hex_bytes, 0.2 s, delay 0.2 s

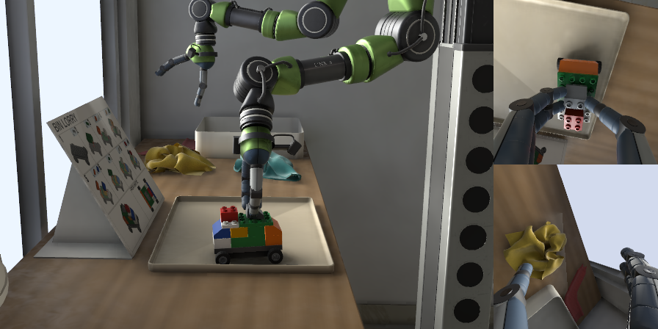R -200 199 1972, -58 81 6, -77 -57 27, 126, tips 0 -75 146, 12 74 147, -12 74 147. L 14 344 1194, -3 100 6, 7 6 -100, 25, tips 0 20 144, 12 -21 147, -12 -21 146. Base. Camera 453, 0 22 98, 100 -1 0

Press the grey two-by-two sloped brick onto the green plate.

7FB7FF7FE80080080000080080080080080080080080080080180181B800800800EBC800800800800800800800800800800800800
